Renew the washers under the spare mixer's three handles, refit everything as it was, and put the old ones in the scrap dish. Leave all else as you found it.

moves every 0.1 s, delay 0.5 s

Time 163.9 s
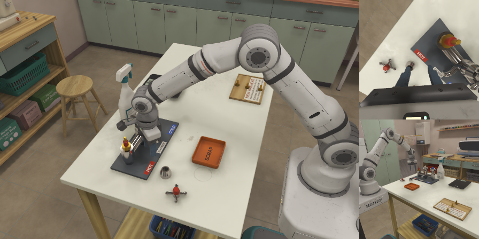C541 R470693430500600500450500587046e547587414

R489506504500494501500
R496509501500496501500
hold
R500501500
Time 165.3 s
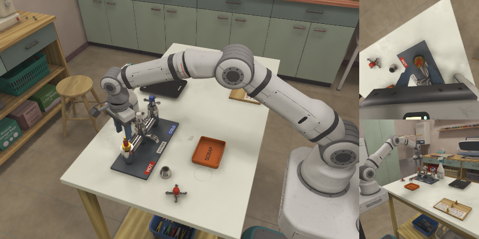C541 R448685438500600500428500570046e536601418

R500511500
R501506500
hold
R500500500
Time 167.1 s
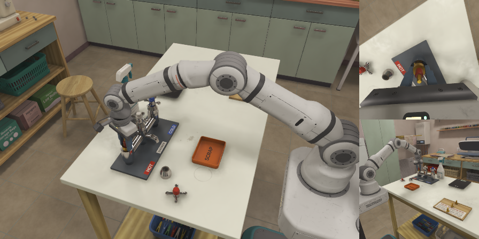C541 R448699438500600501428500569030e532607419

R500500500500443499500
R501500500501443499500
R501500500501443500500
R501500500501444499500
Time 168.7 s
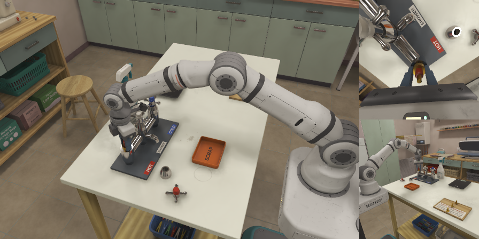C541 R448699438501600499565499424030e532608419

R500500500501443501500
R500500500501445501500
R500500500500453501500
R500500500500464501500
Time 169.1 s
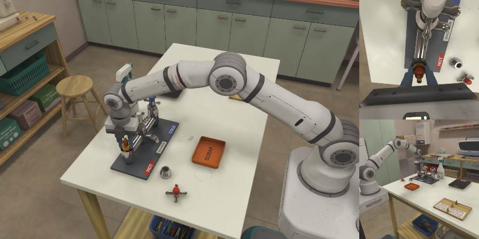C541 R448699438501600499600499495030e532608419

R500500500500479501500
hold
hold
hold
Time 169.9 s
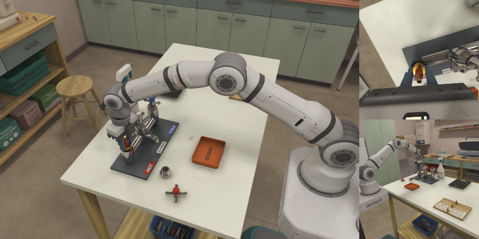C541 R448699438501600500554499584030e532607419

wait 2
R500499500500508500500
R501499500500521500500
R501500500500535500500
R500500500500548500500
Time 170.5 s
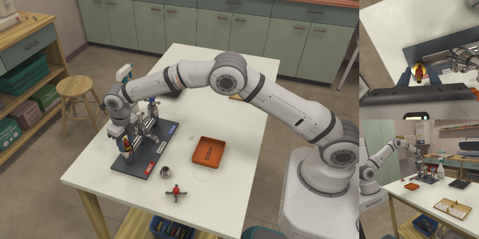C541 R448699438500600500554500584043e532607419

R500500500500555500500
R500499499500558500500
R500499499500558501500
R500499500500559501500
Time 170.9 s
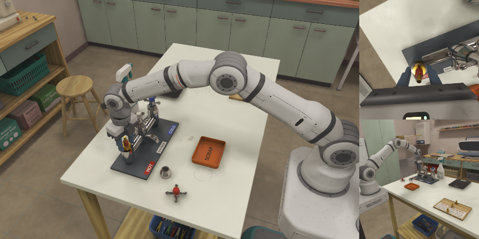C541 R448699438500600500565500576043e532607419

R501500500499559500500
R500500500499558500500
R500500500500558500500
R500500500500559500500
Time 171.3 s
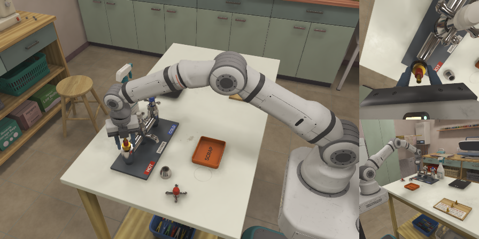C541 R448699438501600500599499513043e532607419

R500500500500559500500
R500500500500558500500
R501500500500558501500
R501499500500558501500
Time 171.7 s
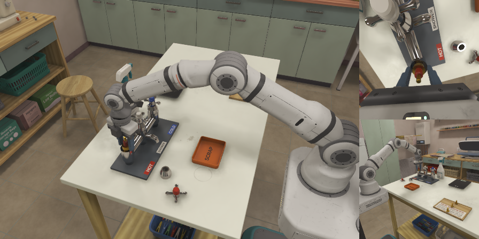C541 R448699438500600500576500435043e532607419

R501499500499559501500
R500500500499559500500
R500500500499558500500
R500499500500558500500
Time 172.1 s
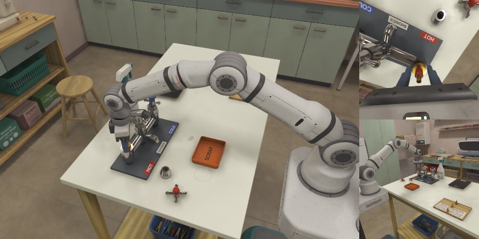C541 R448699438501600500503500400043e532607419

R500499500500559500500
R500500500500559500500
R500500500500558501500
R500500500500558501500
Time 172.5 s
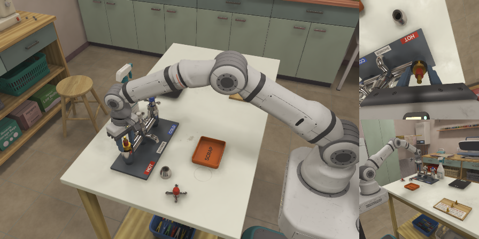C541 R448699438500600500428500431043e532607419

R501499500500558501500
R500500500499559500500
R500500500499553500500
R500500500500544500500
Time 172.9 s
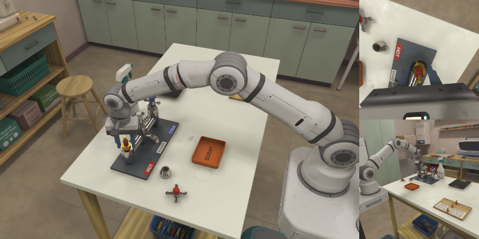C541 R448699438501600500400501507043e532607419

R501500500500530500500
R500499499500514500500
hold
R500500500
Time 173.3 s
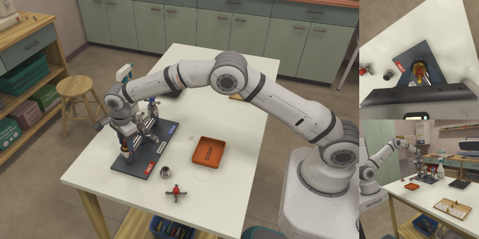C541 R448699438500600500438500579043e532607419

R501500500500500500478
hold
hold
R500500500
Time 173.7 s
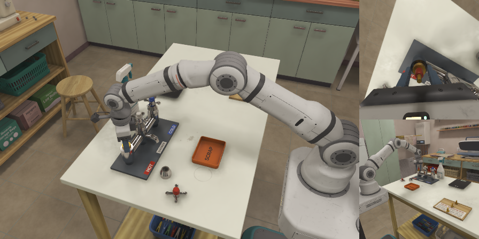C541 R448699438501600500479500598043e532607419

hold
hold
R500500500500492500500
R500500500500479500500
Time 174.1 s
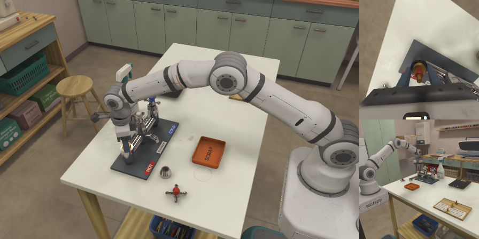C541 R448699438501600500479500598038e532607419

R500500500500465500500
R500500499500453500500
R500500499500445500500
R500500499501442500500
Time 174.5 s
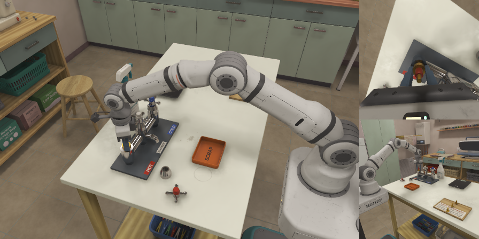C541 R448699438501600500479500598030e532607419

R500500499501441500500
R500500499501441500500
R500500499501441500500
R500500499501441500500
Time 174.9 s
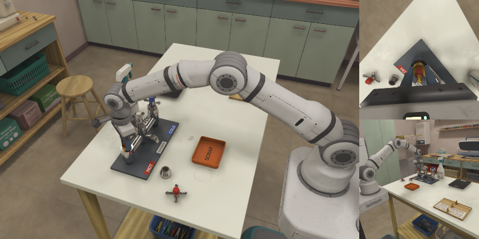C541 R448699438501600500439500579030e532607419

R501500499501442500500
R501500499501442500500
R501500499501441500500
R501500499501441500500
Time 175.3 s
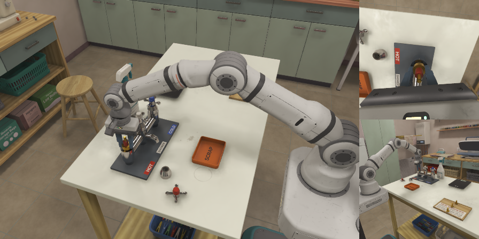C541 R448699438500600500400500508030e532607419

R501500499501442500500
R501500500501442500500
R501500500501441500500
R501500500501441500500
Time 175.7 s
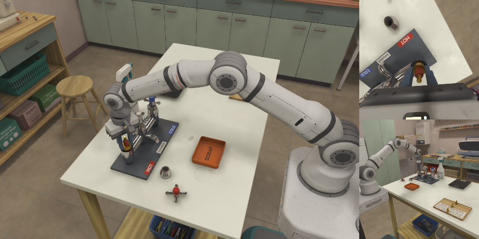C541 R448699438500600500427500431030e532607419

R501500500501441500500
R501500500501442500500
R501500500501442500500
R501499500501442500500
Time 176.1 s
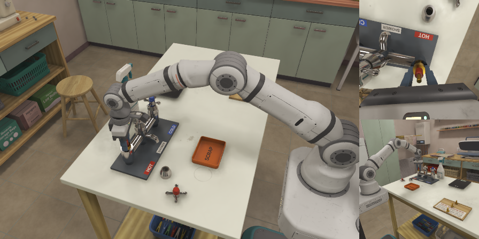C541 R448699438500600499502499400030e532607419

R501499500501441501500
R501498500501441501500
R500498500501441501500
R500498500501442501500
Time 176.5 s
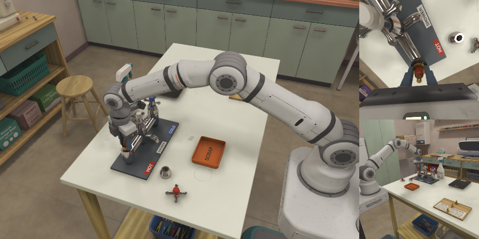C541 R448698438501600499576499435030e532607419

R500497500501447501500
R500497500501456501500
R500497500501470501500
R500497500500486501500
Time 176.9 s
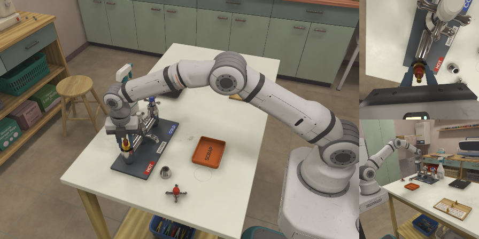C541 R448698438501600500599499513030e532607419

hold
hold
R501499500500500500500
hold
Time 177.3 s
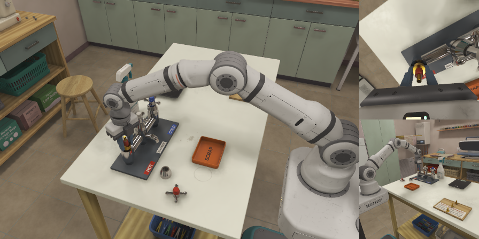C541 R448698438501600500564500577030e532607419

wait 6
R501499500500500500513
hold
hold
hold
hold
R499499500500509501500
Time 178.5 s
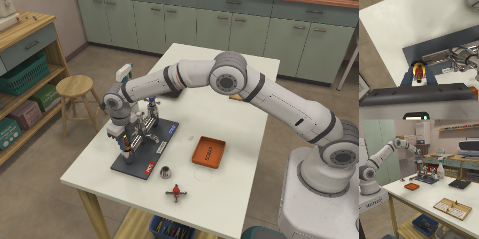C541 R448698438501600500554500584030e532607419

R499498500500522501500
R500498500500537500500
R500499500500549500500
R500500500500555500500
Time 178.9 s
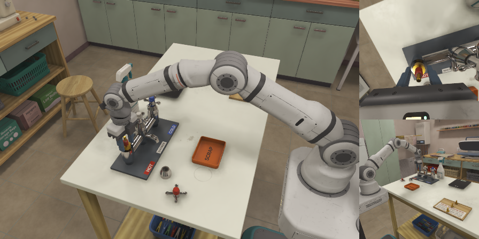C541 R448698438501600500554500584043e533607419

R500500500500558500500
R500500500500559500500
R500500500500559500500
R501500500500558501500
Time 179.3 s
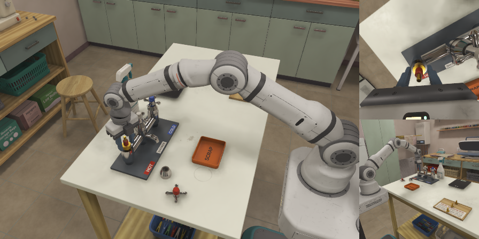C541 R448698438500600500576500565043e533606419

R501500500500558501500
R501500500499558500500
R500500500499558500500
R500500500500559500500
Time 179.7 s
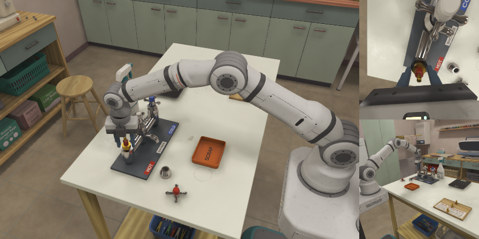C541 R448698438501600500599500490043e533607419

R500499499500559500500
R500499499500558500500
R500500500500558501500
R500501500500559501500
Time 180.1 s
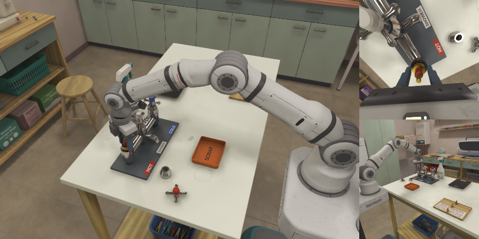C541 R448698438500600500559500420043e533606419

R501500500499559500500
R500500500499558500500
R500500501500558500500
R500500500500558501500
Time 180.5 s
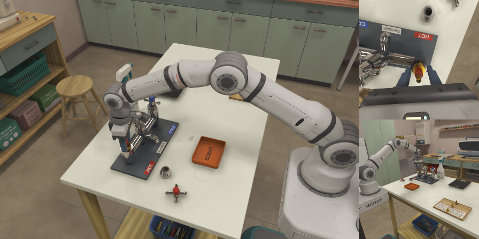C541 R448698438501600500480501402043e533607419

R500500500500559501500
R501500500500559501500
R500500500499558500500
R500500499499558500500
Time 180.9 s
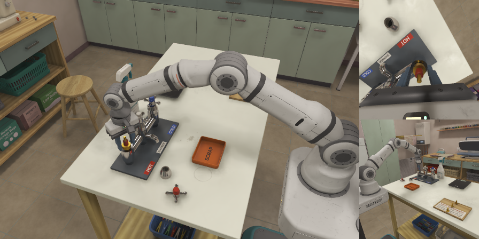C541 R448698438501600500414501449043e532607419

R500500500500559500500
R501500500500553500500
R501500500500543501500
R500500500500528501500
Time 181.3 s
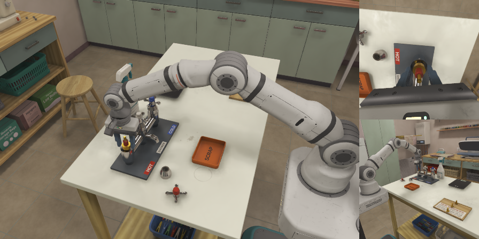C541 R448698438500600501405500530043e533607419

hold
hold
R500499500500500500478
hold
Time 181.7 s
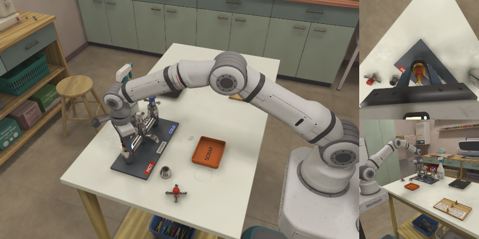C541 R448698438501600500456500590043e532607419

hold
hold
hold
hold
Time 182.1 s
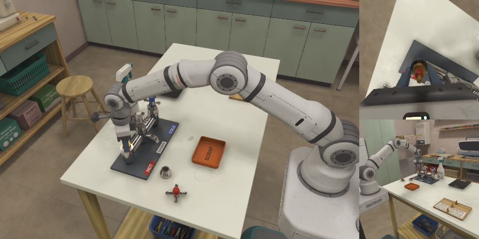C541 R448699438500600500479500598043e533607419

hold
R501500500500491500500
R501500500500478500500
R501500500500463499500
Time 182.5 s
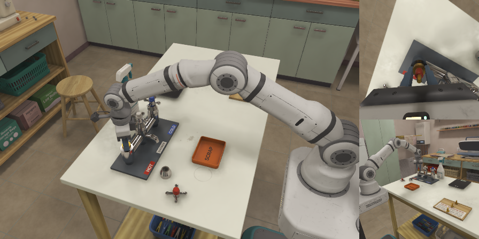C541 R448698438500600500479500598030e533607419

R501500500500451499500
R501500500501444499500
R501500500501442499500
R501500500501442499500
R501500500501442500500
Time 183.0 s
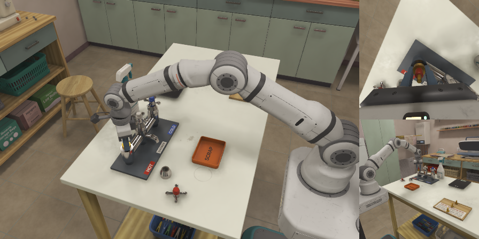C541 R448698438500600500466500594030e533607419

R500500500501441500500
R500500500501441500500
R500500500502441500500
R500500500502442500500
